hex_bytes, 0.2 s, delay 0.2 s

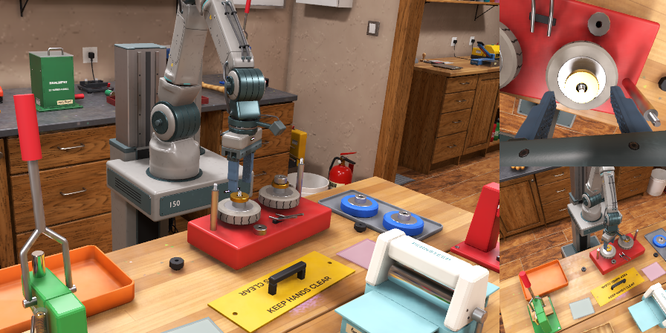R 7 439 1140, 1 100 -1, -44 0 -90, 60. Base. Camera 599, 2 33 94, 100 -7 0

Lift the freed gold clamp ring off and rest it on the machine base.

7FB7F68B480080080074C800800800
